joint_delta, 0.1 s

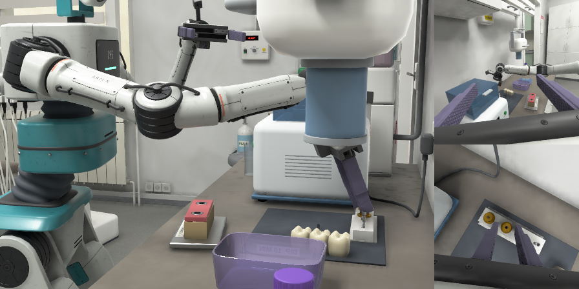R joints 72 24 -55 52 -124 78 10, 709 -250 891, 37 6 -93, 17 -99 0, 36. L joints 30 40 20 125 -67 78 -13, 395 174 1230, 35 -93 -7, -93 -35 7, 128. Torso joints 344. Base. Camera 512 -1358 1203, -8 98 -17, 100 8 -1

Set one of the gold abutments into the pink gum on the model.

R498496499491499492497500 B500500500
